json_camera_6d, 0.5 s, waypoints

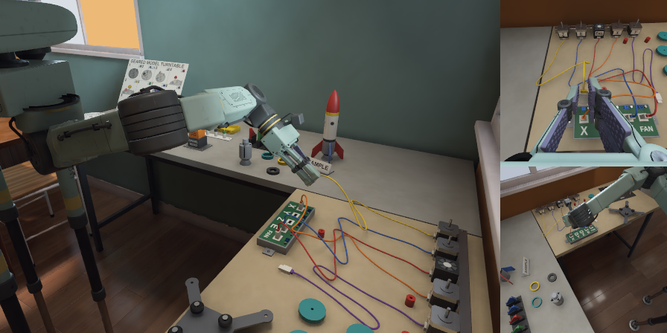R 155 19 824, 64 76 -6, -52 38 -76, 14. Base. Camera 502, 1 -90 -43
{"arm": {"position": [0.155, 0.019, 0.824], "rotation": [0.562, -0.521, -0.643, -0.522, 0.380, -0.764], "gripper": 0.014}, "base": [0.000, 0.000, 0.000]}

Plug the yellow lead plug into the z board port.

{"arm": {"position": [0.106, 0.051, 0.806], "rotation": [0.239, -0.807, -0.540, -0.504, 0.372, -0.779], "gripper": 0.000}, "base": [0.000, 0.000, 0.000]}
